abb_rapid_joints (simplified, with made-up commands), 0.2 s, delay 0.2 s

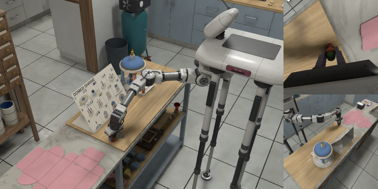R joints -33 94 -104 64 -94 85 -68, 577 566 41, 25 -7 -97, 25 97 0, 28. Torso joints 666. Base. Camera -306 1683 1477, 41 -68 -61, -86 -52 0
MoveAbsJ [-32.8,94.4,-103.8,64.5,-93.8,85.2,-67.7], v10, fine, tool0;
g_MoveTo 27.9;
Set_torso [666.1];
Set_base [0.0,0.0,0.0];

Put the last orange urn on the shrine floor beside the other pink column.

MoveAbsJ [-23.9,98.7,-102.0,77.6,-92.6,86.2,-66.3], v300, fine, tool0;
g_MoveTo 0.4;
Set_base [0.0,0.1,0.0];
